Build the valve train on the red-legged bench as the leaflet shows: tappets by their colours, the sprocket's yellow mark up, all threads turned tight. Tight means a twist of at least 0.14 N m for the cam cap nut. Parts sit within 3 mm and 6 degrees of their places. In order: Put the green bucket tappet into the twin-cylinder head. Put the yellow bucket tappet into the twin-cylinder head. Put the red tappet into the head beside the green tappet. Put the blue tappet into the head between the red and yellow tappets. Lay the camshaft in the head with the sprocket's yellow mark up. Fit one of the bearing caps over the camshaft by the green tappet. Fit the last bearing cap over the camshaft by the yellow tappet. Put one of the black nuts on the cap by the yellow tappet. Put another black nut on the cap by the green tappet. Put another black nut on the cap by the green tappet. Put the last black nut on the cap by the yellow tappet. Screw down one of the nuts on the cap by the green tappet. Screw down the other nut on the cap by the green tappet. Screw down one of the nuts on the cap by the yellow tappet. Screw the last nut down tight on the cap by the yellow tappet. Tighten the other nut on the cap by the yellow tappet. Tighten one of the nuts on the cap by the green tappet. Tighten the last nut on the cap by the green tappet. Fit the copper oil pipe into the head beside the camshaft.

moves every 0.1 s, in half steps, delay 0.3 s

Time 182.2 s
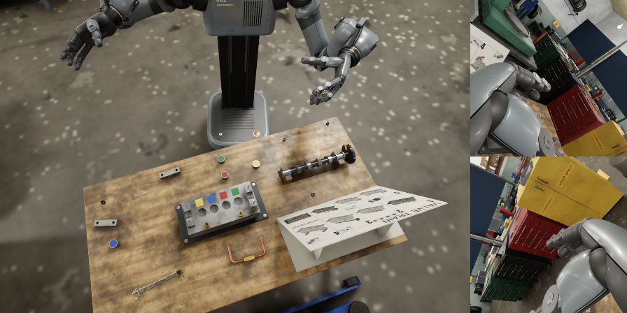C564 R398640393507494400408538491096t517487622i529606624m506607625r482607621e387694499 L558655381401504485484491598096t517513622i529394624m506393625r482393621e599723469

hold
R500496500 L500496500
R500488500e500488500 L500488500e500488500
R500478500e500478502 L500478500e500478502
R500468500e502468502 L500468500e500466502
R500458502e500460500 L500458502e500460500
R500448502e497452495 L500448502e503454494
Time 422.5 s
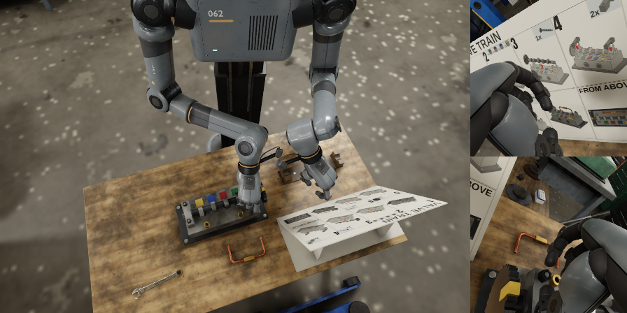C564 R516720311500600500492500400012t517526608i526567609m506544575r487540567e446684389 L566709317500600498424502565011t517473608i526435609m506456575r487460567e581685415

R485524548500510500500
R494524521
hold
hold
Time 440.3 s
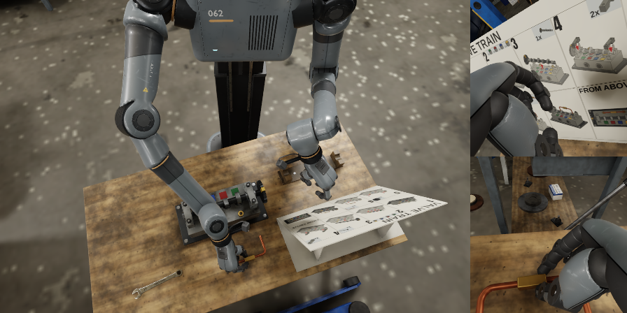C564 R510745264550587504482515403000t516534623i525558625m506544565r487541558e443647340 L566708317500600498424502565011t517473608i526435609m506456575r487460567e581684415

Lt499519515i502475516m500485534
Lt500531514i503467512m500463546
Lt501530507i502473504m500442537
Lt501522500m500455517
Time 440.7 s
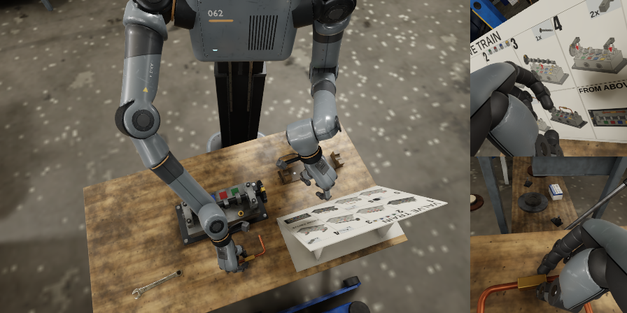C564 R510745264550587504482515403000t515534623i524558625m506545563r486542557e443647340 L566708317500600498424502565017t517477612i526428616m506457581r487460567e581684415

Li501493498m500473501
Lm500487499
hold
Rt505516494i499484493 Li500499500
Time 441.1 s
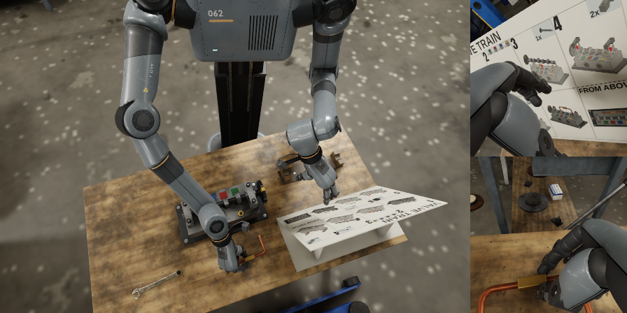C564 R510745264550587504482515403000t515534623i524558625m506545563r486542556e443647340 L566708317500600498424502565093t517510623i529397624m506402625r487460567e581684415

Lm500499500
R500498500e495512507
R502498498e489524516
Re488530520
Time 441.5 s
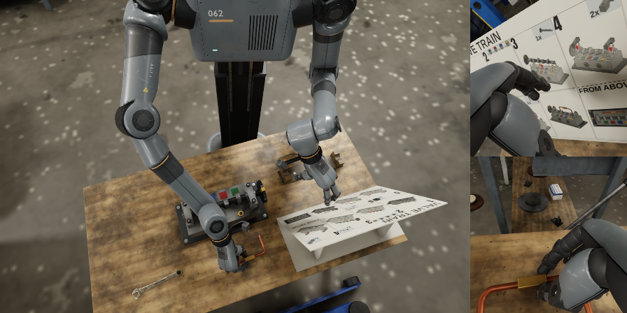C564 R510745264550587504482515403001t516534623i524558625m506545563r486542556e443647340 L566708317500600498424502565096t517512622i529393623m506393625r487460567e581684415

R500498500e492532523
R500498500e493534527
R502498498498500498500e497538530
R502498498e501540531
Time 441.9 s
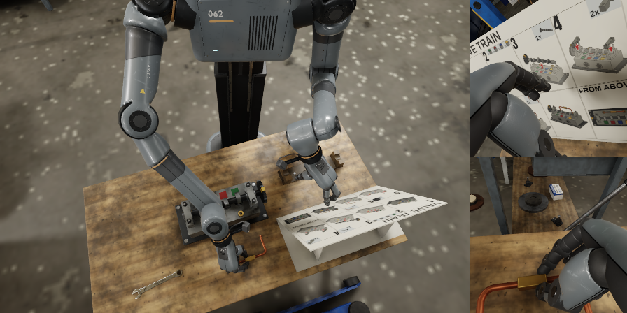C564 R510745264549587505482516403001t516534623i524558625m506545563r486542556e441652344 L566708317500600498424502565096t517512622i529394623m506393625r487460567e581685415

Re506538532
R502498500e512538533
R500498498e516538533
Re520538534
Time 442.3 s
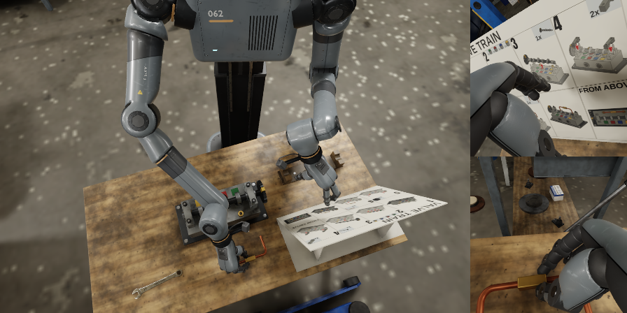C564 R510745264550586505483516403001t516534623i524558625m506545563r486542556e441660350 L566708317500600498424502565096t517512622i529394623m506393625r487460567e581684415

R500498498498502502500e524536535
R500496498e530532534
Re535528533
R500498498e539526531 Lt500493502i500502501m500502500
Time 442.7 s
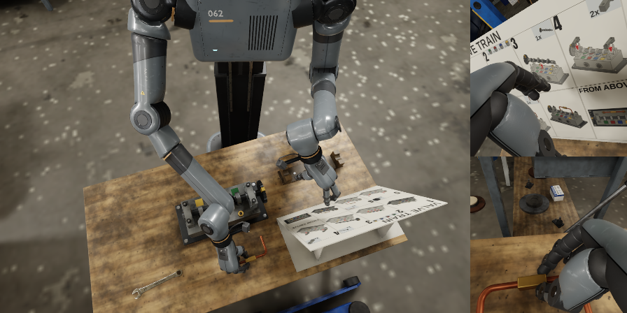C564 R510745264550586505482516403001t516534623i524558625m506545563r486542556e444666356 L566709317500600498424502565096t517512622i529394623m506393625r487460567e581685415

R498478500e514518521 Lt500487502i499507502m500507500
R500450500e480506511 Lt500483501i499511501m500512500
R497416506496500499500e457502511 Li499512501m500512500
R494394513494500497500e450506519 Lt500491500i499510500m500512500
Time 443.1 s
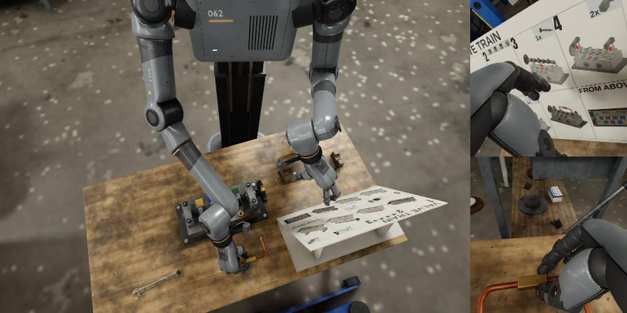C564 R510745264550587505482516403001t516534623i524558625m506545563r486542556e451672363 L566709317500600498424502565096t517510623i529395624m506394625r487460567e581685415

R486384530481500492500e440518548 Lt500489500i499510500m500512500
R482386552464500487500e436532584 L500498502t500486500i499510500m500512500
R476402563450500483500 L494482501t500485500i499510500m500512500
R476420567444500482500 L486460501500502500500i499510500m500512500
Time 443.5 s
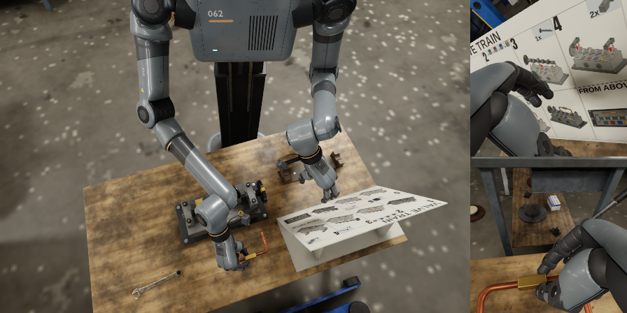C564 R509726266551586501482511402001t516534623i524558625m506545563r486542556e444674366 L566709316500600498424502565068t517493624i528409625m506409625r487460567e581684415

R476438567443500479500 L468440498500508500500t500499500i499511500m500512500
R478450565441500479500 L448428495500514502500t500499500i500505500m500505500
R478462563441500479500 L428426491499520504500t500498500i499506500m500504500
R477470561440500481500 L414432491497526504500t500497499i500503499m500501499
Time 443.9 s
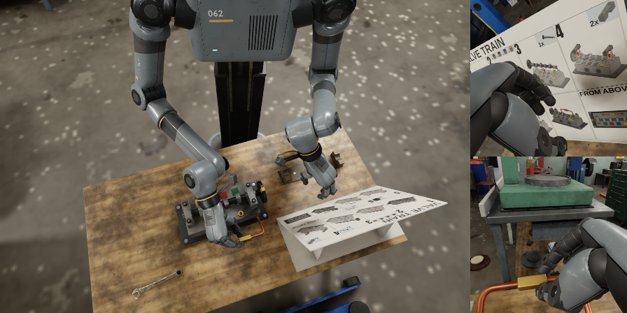C564 R503705279560573467481473406001t516534623i524558625m506545563r486542556e434683395 L562701316500600498425502566037t517478624i526424625m506426625r487460567e580685411

R476478563440500481500 L402442490497530504500t499500500m500501500
R478484563440500481500e588486573 L394450489499532506500t500499500i500503500m500501500
R478486563440500481500e539488542 L390460488499534506500t500495500i500504500m500503500r500500499
R475490560441500479500e497496518 L389468486499534506500t500499500i500499500m500501500r500501500
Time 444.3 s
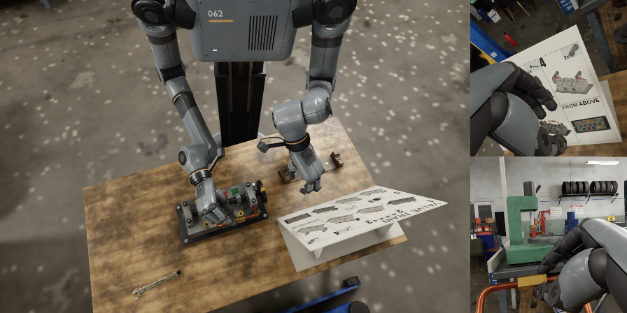C564 R499697292568545442475439425001t516534623i524558625m506545563r486542556e454685422 L545687315497600496438501579031t517477623i526429624m506429624r487460567e575685399

R475498560447500480500e473500503 L391476486499534506500i500499500r500501500
R477504557454500484500e463502493 L396482489499530506500r500500501
R487504538469500490500e471502491 L416492493497524504500
R497502516 L440500495497516504500
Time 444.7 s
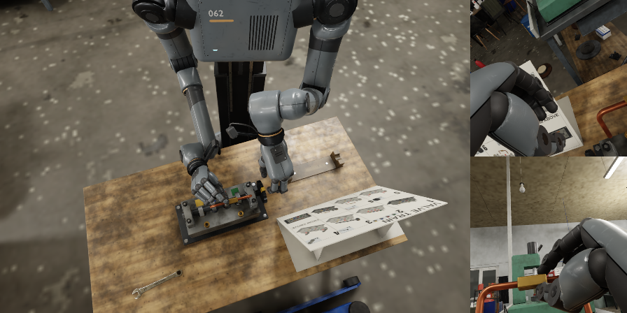C564 R494693304571509430466417455001t516534623i524558625m506545563r486542556e456683428 L521679312492600497460500591028t517475624i526430625m506431624r487460567e567684388

Rt505515496i499486495 L468502496500508502500
R504500501t505510498i499491497r500501500 L490500498
Rt504508498i499493498
hold
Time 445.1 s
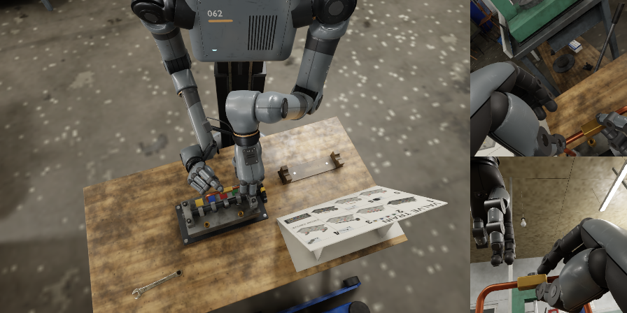C564 R492693309571497429463413467001t516534623i524558625m506545563r486542556e453684427 L507679311490600497472500596029t517476624i526430625m506430624r487460567e561682384

Rm500500501r500500501 L498502500
L488512498504500501500
L474528495508502499500
L469534494508502499500e492496486
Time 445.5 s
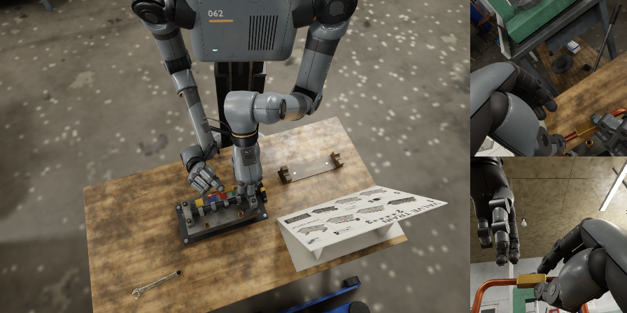C564 R492694309571497430463414466001t518534624i525559626m506545563r486543556e453684427 L507679310490599497472500596029t517476624i526430625m506430624r487460567e561682384

L470534495508502499500e497496485
L480528496
L490524498
L494522501
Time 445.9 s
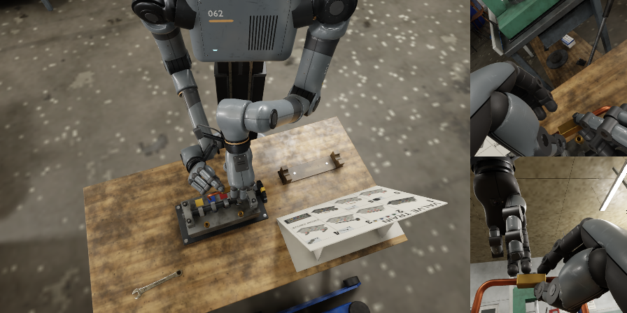C564 R492694309571497430463414466001t518534624i525559626m506545564r486543557e453684427 L501685310491600504473494596029t517476624i526430625m506430624r487460567e559682382

L496520501
L496514499
Rt501508498r500499500
L500500500
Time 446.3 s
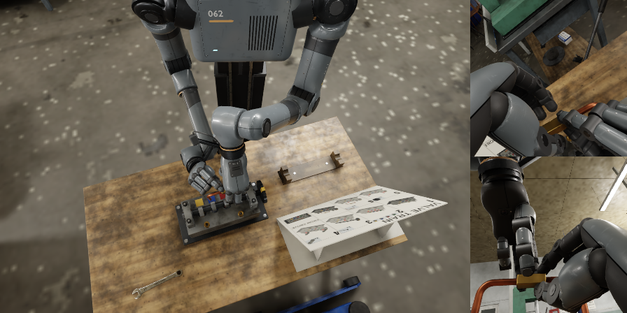C564 R492693309571497430463414466001t518534624i525559626m506545564r486543557e453684427 L499690310491599504473493596029t517476624i526430625m506430624r487460567e559682383

Lt500498500i500502500m500501500
Lt500495500i500505500m500505500
Lt500495500i500505500
Lt500495500i499505500m500505500
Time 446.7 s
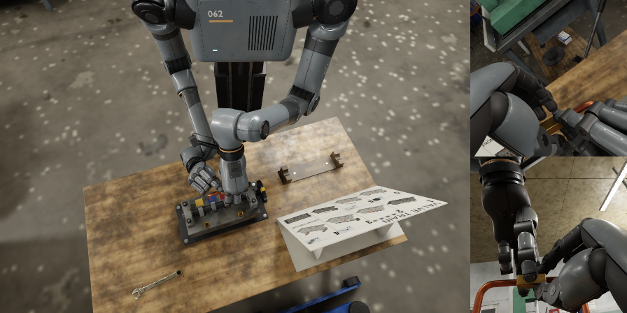C564 R492694309571497430463414466001t517534624i525559625m506545564r487542557e453684427 L499691309491599504473493596029t517476624i526430625m506430624r487460567e559682383

Lt500496500i499505500m500505500
Lt500496500i499505500m500505500
Lt500496500i499506500m500505500
Lt500495500i499506500m500505500
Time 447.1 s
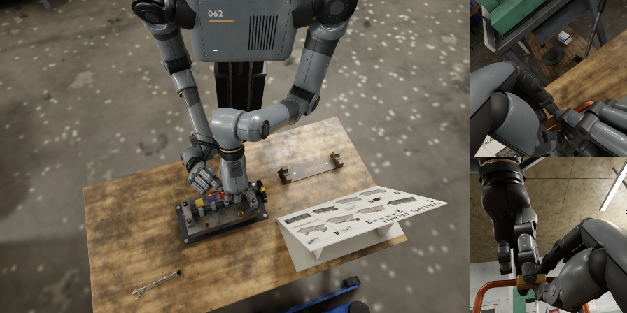C564 R492694309571497430463414466001t517534624i525559625m506545564r487542557e453684427 L499691309491599504473493596017t517470624i525436625m506437625r487460567e559682383

Lt500501500i499506500m500505500
Lt500495499i500503499m500502499r500500499
Lt501487496i500506497m500504497r500500497
Lt502479493i499508496m500506496
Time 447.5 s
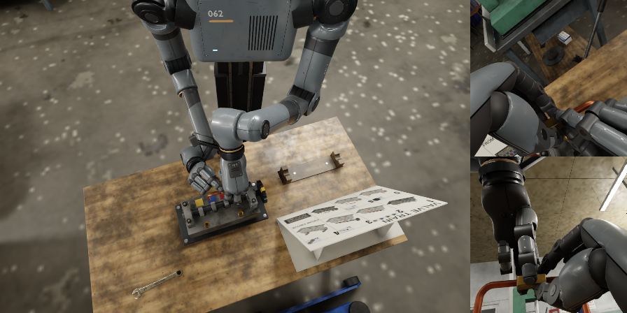C564 R492694309571497430463414466001t517534624i525559625m506545564r487542557e453684427 L499691309491599504473494596011t517469624i525441626m506441625r487460567e559682383

Lm500507496r500500497
Li499510497m500508497r500500497
Lr500500497
Lr500500497
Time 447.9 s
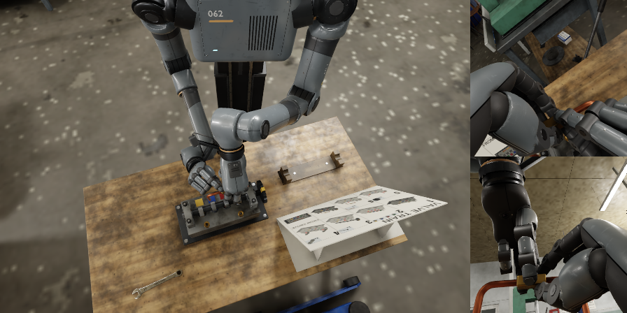C564 R492694309571497430463414466001t517534624i525559625m506545564r487542557e453684427 L499691309491599504473493596008t517467623i525441625m506441624r487460564e559682383

Li499510496r500500497
Rt501507498i500493498
Rt500503499i500497499 Lr500499497
Rt500499500i500501500
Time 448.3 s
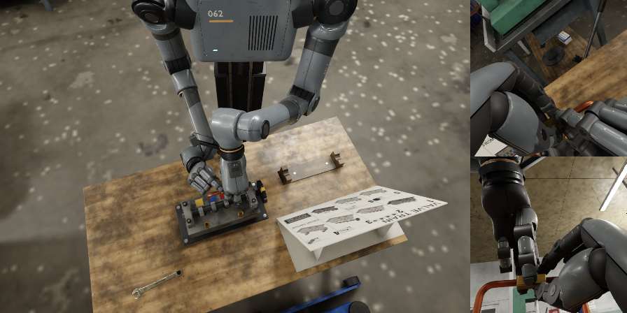C564 R492694309571497430463414466001t517534624i525559625m506545564r487542557e453684427 L499691309491599504473493596008t517467623i525442625m506441624r487460561e559682383

Ri500501500
Rt500498500i500502500 Lr500499499
Rt500498500i500502500
Rt500495500i500505500
Rt501493500i501507500m500499505r500499504
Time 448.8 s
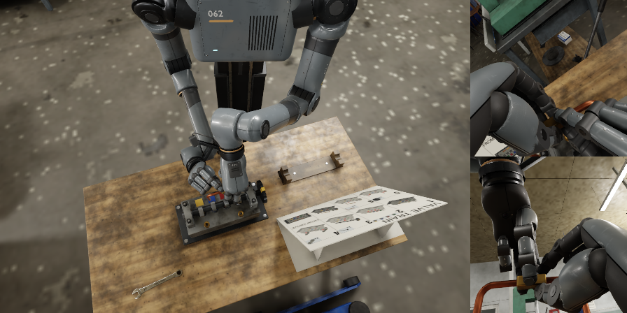C564 R492694309571497430463414466005t516532624i525561626m506545564r487542557e453684427 L499691309491599504473493596008t517467623i525442625m506441624r487458557e559682383

Rt500495500m500500506r500499505
Ri500503499m500500506r500499505
Rm500500506r500499505
Rr500499505
R500500502
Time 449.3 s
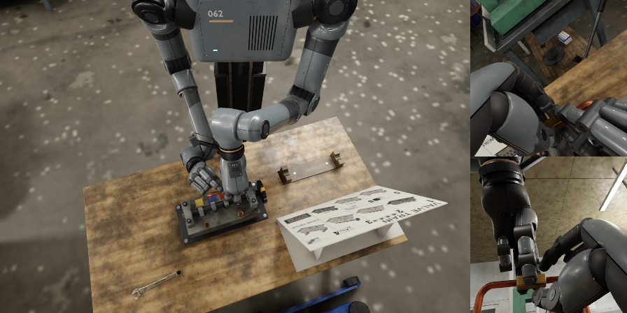C564 R492694309571497430463414466014t517525624i525567626m506544569r487541561e453684427 L499691309491599504473493596008t517467623i525442625m506441625r487458557e559682383

R490500510m500500502e486496508
R480502521e469494515
R467504525e456492516
R461508523e453492514
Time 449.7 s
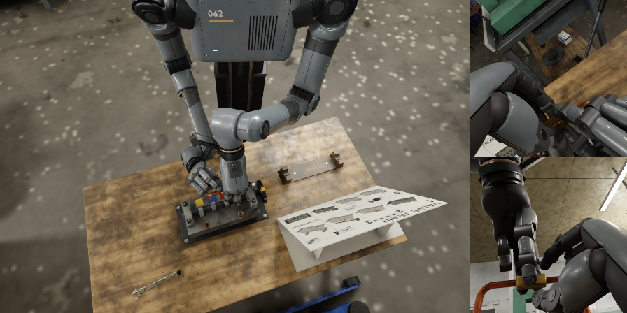C564 R492694309571497430463414466014t517525624i525568625m506544574r487540566e453684427 L499691309491599504473493596008t517467623i525442625m506441625r487458557e559682383

R448516515500500498500e457492504
R439526509
R455520504
R482506501
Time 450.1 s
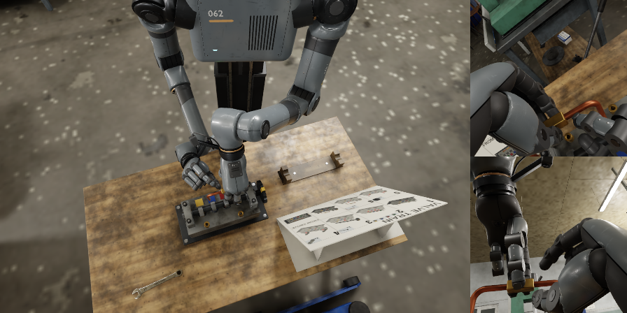C564 R484695314571497430463414466014t517525624i525568625m506544575r487540567e442682430 L499691310491599504473493596008t517467623i525442625m506441625r487458557e559682383

R498500500
hold
hold
hold
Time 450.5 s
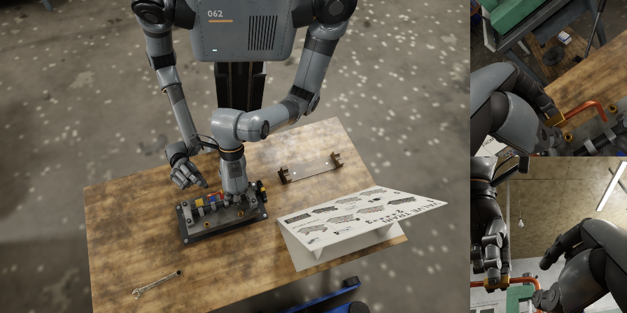C564 R477698315571496430462414466014t517525624i525568625m506544575r487540567e439681430 L499691309491599504473493596008t517467623i525442625m506441625r487458557e559682383

R479496490507504507500 L493504484496500499500
R457490480515508517500 L487512469494498501500
R442490473524512525500 L483532460489498502500
R437492468530516528500 L483556458487498502500
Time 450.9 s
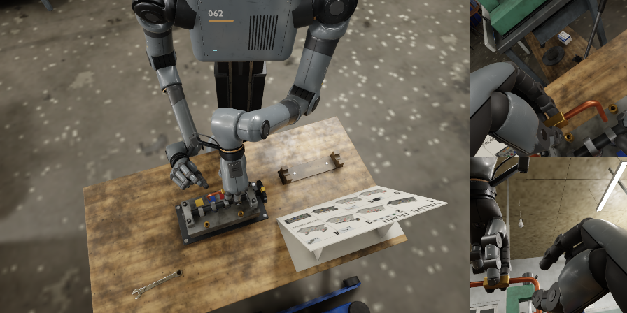C564 R476698315571497430462414466014t517525624i525568625m506544575r487540567e439681430 L499691309491599504473494596008t517467623i525442625m506441625r487458557e559682383

R435494468531518532500 L486574465490498500500
R439496469531518532500 L492578476494498501500
R441500469531518532500 L496566489
R441500467533518532500 L498552498
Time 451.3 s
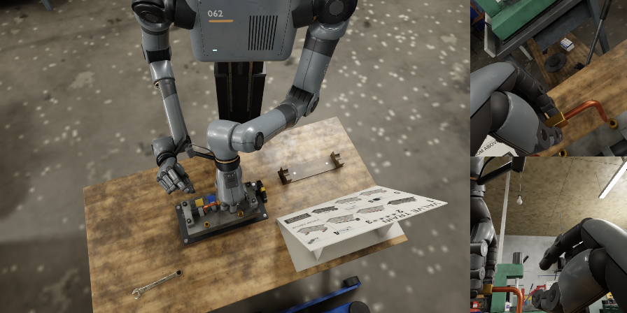C564 R464697308562523425474415453014t517525624i525568625m506544575r487540567e433678436 L495700300490599497472500596008t517467623i525442625m506441625r487458557e558682382

R441502467533518532500 L500528500
R443502467531518532500
R443504467531518532500 L500500500
R443508467531518532500
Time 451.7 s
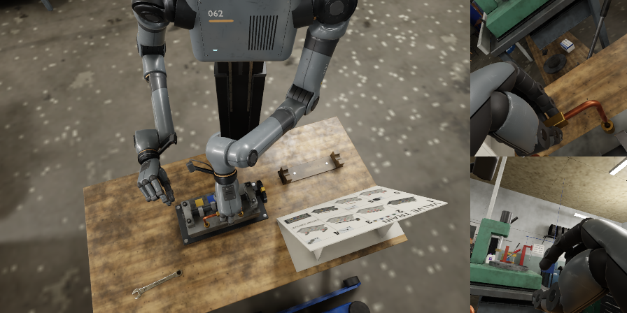C564 R452697302546550427485422439014t517525624i525568625m506544575r487540567e430676437 L495712298490599495471502596008t517467623i525442625m506441625r487458557e559682384

R441512467533518532500
R441514465531518532500
R440518463531518532500
R440526463531516530500
